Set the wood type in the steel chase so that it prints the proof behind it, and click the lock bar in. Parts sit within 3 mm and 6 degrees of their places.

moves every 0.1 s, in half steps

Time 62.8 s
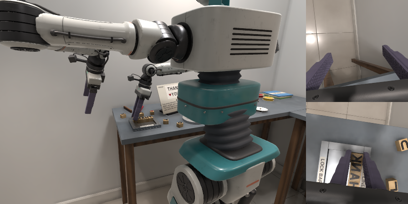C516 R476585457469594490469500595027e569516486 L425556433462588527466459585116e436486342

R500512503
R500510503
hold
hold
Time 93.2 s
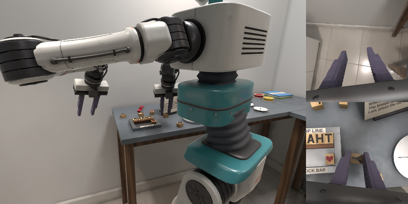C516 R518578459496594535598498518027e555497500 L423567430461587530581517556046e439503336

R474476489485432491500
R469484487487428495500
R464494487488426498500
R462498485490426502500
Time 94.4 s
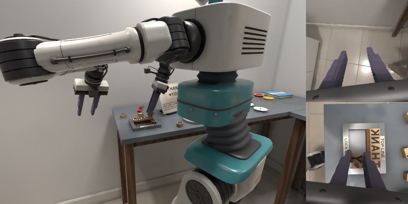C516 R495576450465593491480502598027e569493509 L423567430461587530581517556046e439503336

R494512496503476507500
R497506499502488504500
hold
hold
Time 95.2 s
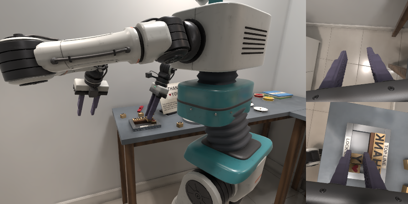C516 R494581450463592487468500595027e570496509 L423567430461587530581517556046e439503336

R500532500e494514496
R502526499
R502518499
R503510501
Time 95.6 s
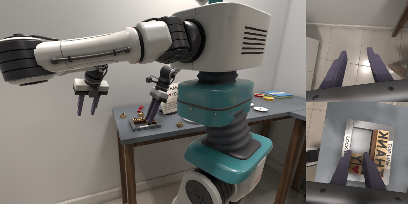C516 R495587450463592487468500595027e570499509 L423567430461587530581517556046e439503336

R503504501
R503502501
R503502501500500500510
R503500501500500500507
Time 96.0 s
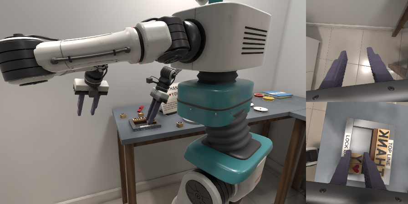C516 R495587450463592487468500595027e570499509 L423567430461587530581517556046e439503336

hold
hold
hold
hold
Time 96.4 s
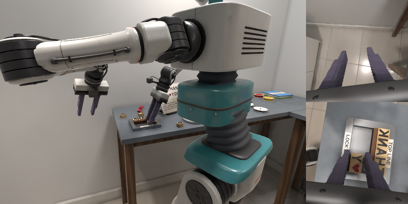C516 R495587450463592487468500595034e570499509 L423567430461587530581517556046e439503336

hold
hold
R500494500 L519500514
R500486500 L542498528498500496500
R500474500 L566498544500502494500e485508558
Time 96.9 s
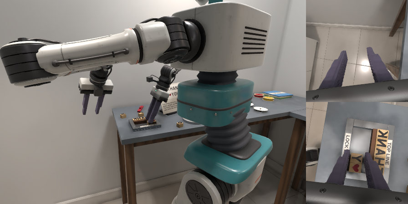C516 R495585450463592488468500595034e570499509 L430566434463588530582516556046e438505340

R501464502500502500512 L582500557503502490500
R502450510505510502500 L594500565506502489500
R507438523509522505500 L600500569510504487500
R517428543509530507500e525456509 L603500568514506486500
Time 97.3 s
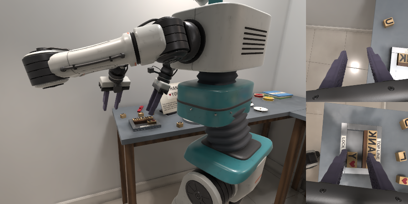C516 R497573454459591496479495598046e572493510 L451566449472589535584505554046e435509356

R525426561509536507500e538450513 L608500564515506485500
R532432573507540508500e552458516 L613498553513504484500
R536438578503542507500e563468515 L617498543511504485500
R540444581499542507500e573472514 L620502529507506484500
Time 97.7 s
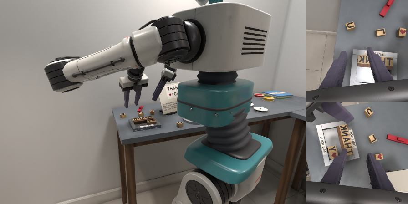C516 R504558470455589513510491599046e584484514 L476566460483588544585491551046e438515372

R540444583495542504500 L622502517502504484500
R540446583494542502500 L622502502496504484500
R542446580494542500500 L621502489489504485500
R542446580492542501500 L620504477481502486500e546514591
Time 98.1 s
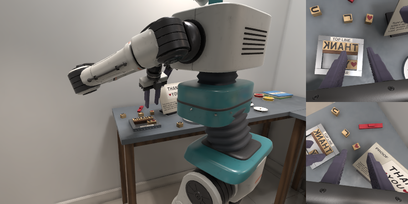C516 R513545488459588522541497591046e601479516 L503567459495592540585483550046e444521389

R542444580493540503500 L619506469474502489500e556504600
R542444582494538502500 L616512466467502492500e562484604
R541446580496538502500 L610518463463500494500e562466600
R535454570497532503500 L590528467466500497500e562478578
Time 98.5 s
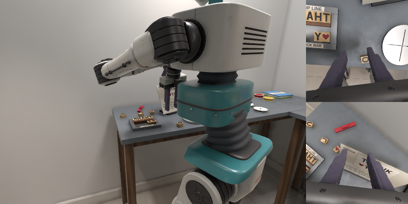C516 R522533506464589529566502575046e615476514 L528570452500599516585492553046e458518412

R530462557500524504500 L569534474471500499500e555492555
R520472539502516504500 L541536483478500498500e533490532
R511482526502512504500 L518530491485500500500e518494517
R505492513 L505518496491500499500
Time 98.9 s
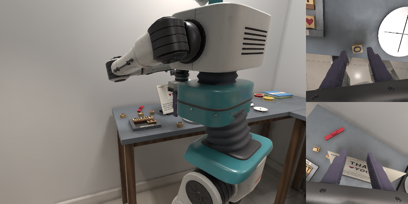C516 R526528514465588533574504567046e622475513 L536577448499600500585501553046e466516420

hold
hold
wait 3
L498500501
hold
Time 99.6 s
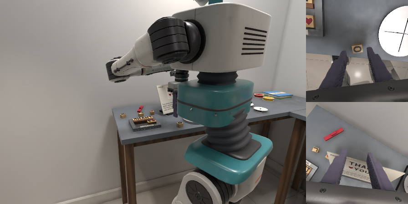C516 R527528514465588533574504567046e622475513 L535577448500600500585500553046e466517420

hold
hold
L500514500
L501530502502498499500
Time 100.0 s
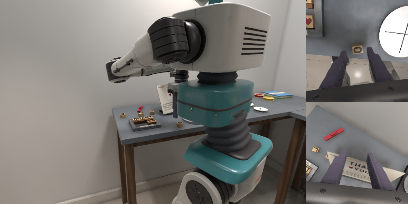C516 R527528514465588533574504567046e622475513 L535580448500600500585500553046e466517420

L501538502
L500538500
L502534499
L500528500
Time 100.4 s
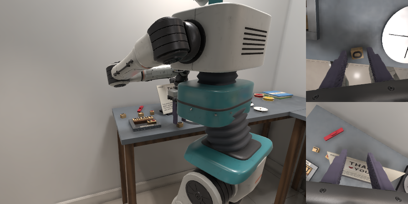C516 R526528514465588533574504567046e622475513 L536587448500600500584500554046e467521418

L500518500
L500510500
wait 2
L500500500500500500476
hold
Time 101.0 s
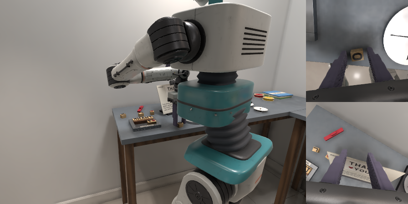C516 R526528514465588533574504567046e622475513 L536589448500600501584500554046e467522418

hold
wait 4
L500500500500500500493
hold
hold
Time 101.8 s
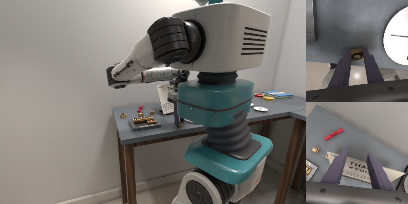C516 R526528514465588533574504567046e622475513 L536589448500600501584500554027e467522418

L500490500500500500504
L500478500
L500468500
L500460500502498499500
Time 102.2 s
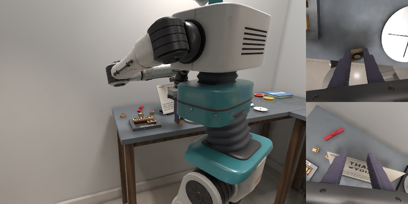C516 R526528514465588533574504567046e622475513 L536584449500600501584499554027e466521419

L495450504513484495500
L484446509525468492500
L459454510532456489500
L435464509533446486500
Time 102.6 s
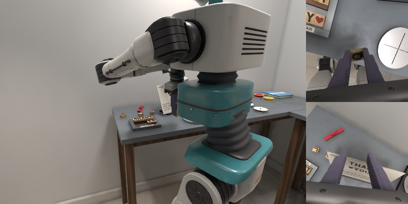C516 R527528514465588533574504567046e622475513 L529573450504598521566481573027e458518413

L419480507526440485500
L412494506516436487500
L410500502504434490500
L409502499494434490500
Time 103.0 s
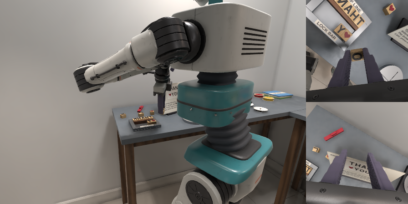C516 R526528514465588533574504567046e622475513 L510572451500595532522469593027e446521394

L409504494481436490500
L415508492470440491500e488490481
L432518491468450491500e493490494
L449526491471460492500
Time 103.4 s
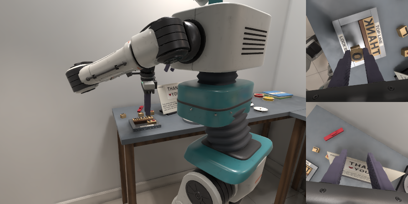C516 R527528514465588533574504567046e622475513 L493575449498599510479489597027e443520388

L469526493476472495500
L488522496484484498500
L497514499494492500500
hold
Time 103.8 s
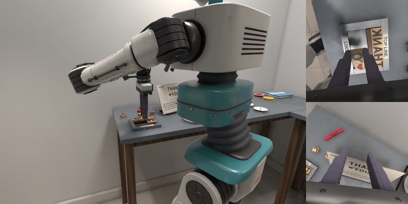C516 R527528514465588533574504567046e622475513 L490578449499600500468500595027e444521390

hold
hold
L502514499499502498500
L502528499
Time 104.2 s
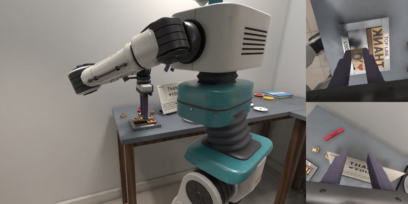C516 R527528514465588533574504567046e622475513 L490581448500600500469500595027e445522389

L502532499
L501530502
L501526502
L503520501
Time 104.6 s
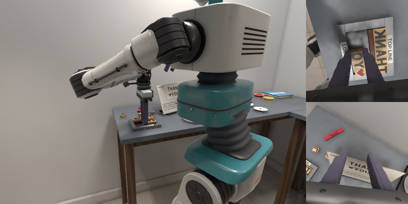C516 R526528514465588533574504567046e622475513 L490587449500600500469500595027e446525388

L504510500
L504504500
L503502501
L503500501500500500510
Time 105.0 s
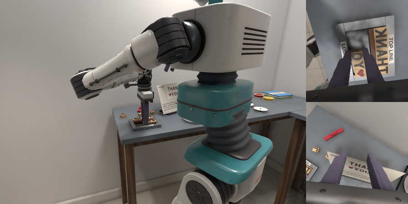C516 R526528514465588533574504567046e622475513 L491588449500600500469500595027e446525389

L503500501500500500507
hold
hold
hold
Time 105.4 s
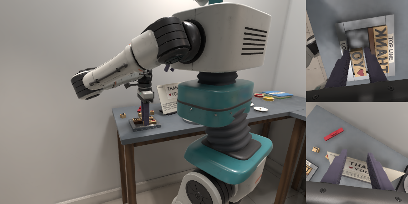C516 R526528514465588533574504567046e622475513 L491588449500600500469500595034e446525389

hold
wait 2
R479508491 L500494500
R456518481 L500486500
R433528469499498503500e430492509 L498474501
